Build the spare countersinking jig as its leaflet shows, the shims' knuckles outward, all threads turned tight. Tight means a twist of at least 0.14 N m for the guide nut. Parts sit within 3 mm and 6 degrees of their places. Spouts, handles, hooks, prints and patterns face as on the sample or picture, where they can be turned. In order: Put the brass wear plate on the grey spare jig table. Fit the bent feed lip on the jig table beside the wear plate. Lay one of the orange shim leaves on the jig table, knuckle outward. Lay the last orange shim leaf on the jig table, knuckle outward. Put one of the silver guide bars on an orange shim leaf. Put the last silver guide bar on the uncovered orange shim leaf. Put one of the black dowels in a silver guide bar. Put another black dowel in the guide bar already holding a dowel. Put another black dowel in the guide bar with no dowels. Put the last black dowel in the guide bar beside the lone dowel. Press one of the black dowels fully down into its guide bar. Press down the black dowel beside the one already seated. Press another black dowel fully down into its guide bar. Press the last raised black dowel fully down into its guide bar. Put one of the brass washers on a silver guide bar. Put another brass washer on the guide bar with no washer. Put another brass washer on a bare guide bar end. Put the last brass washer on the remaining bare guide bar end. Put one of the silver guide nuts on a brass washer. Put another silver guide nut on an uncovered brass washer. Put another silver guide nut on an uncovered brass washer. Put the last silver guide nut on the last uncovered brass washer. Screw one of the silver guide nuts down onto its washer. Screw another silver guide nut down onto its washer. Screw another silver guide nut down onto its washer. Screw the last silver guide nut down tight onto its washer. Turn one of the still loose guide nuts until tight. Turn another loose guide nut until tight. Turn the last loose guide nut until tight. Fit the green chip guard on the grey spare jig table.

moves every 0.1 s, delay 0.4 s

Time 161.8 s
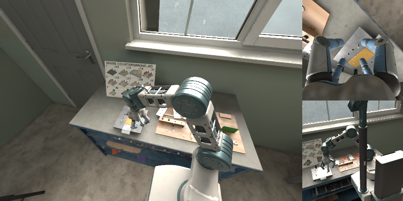C548 R482659353502599512407497537074t500454657i546500657m500546658r454500657e530560309

R551497522497511501500
R550497523498510501500
R550497522498510501500
R550497522497510501500
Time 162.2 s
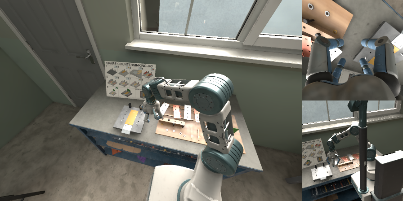C548 R503658363501600508414497551074t500454657i546500657m500546658r454500657e544558311

R549497522498509501500
R548498521498508500500
R544500519498507500500
R537503516499506500500e517509509
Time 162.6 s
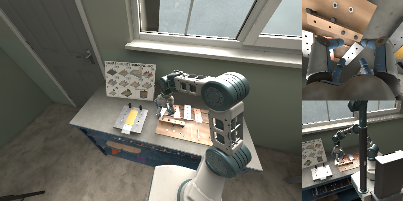C548 R527656373500600503424498565074t500454657i546500657m500546658r454500657e557558315

R525507511499504500500
R515508506500502500500
R506506503500501500500
R502502501
